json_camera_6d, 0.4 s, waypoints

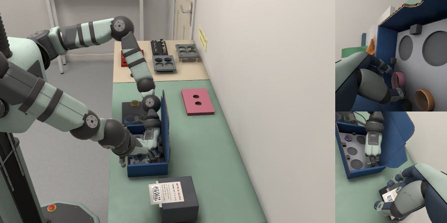R -106 144 936, -22 72 66, 77 -28 57, 22, tips 13 15 104, 13 63 105, 6 37 63, -9 34 55. L -42 174 1157, 35 84 41, 34 -52 78, 17, tips 12 -20 104, 13 -60 105, 6 -38 53, -9 -36 47. Base. Camera 878, 3 -79 -61
{"right": {"position": [-0.106, 0.144, 0.936], "rotation": [-0.600, -0.631, 0.492, 0.769, -0.284, 0.573], "gripper": 0.022, "thumb": [0.013, 0.015, 0.104], "index": [0.013, 0.063, 0.105], "middle": [0.006, 0.037, 0.063], "ring": [-0.009, 0.034, 0.055]}, "left": {"position": [-0.042, 0.174, 1.157], "rotation": [-0.872, 0.133, 0.472, 0.344, -0.520, 0.782], "gripper": 0.017, "thumb": [0.012, -0.020, 0.104], "index": [0.013, -0.060, 0.105], "middle": [0.006, -0.038, 0.053], "ring": [-0.009, -0.036, 0.047]}, "base": [0.000, 0.000, 0.000]}

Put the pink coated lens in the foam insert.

{"right": {"position": [-0.106, 0.145, 0.936], "rotation": [-0.599, -0.632, 0.491, 0.769, -0.284, 0.573], "gripper": 0.022, "thumb": [0.013, 0.015, 0.104], "index": [0.013, 0.062, 0.105], "middle": [0.006, 0.037, 0.063], "ring": [-0.009, 0.034, 0.055]}, "left": {"position": [-0.042, 0.175, 1.158], "rotation": [-0.873, 0.131, 0.470, 0.343, -0.520, 0.782], "gripper": 0.016, "thumb": [0.011, -0.019, 0.105], "index": [0.013, -0.061, 0.105], "middle": [0.006, -0.038, 0.053], "ring": [-0.009, -0.036, 0.047]}, "base": [0.000, 0.000, 0.000]}
